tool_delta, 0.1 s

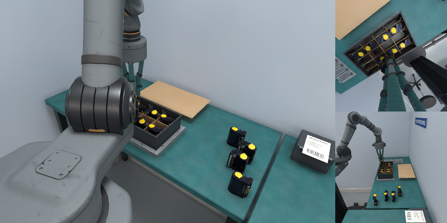R -106 419 689, 0 100 0, 90 0 -44, 21. Base. Camera 613, 2 58 81, 100 -4 0

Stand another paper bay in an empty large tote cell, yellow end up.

R512447499501501510496
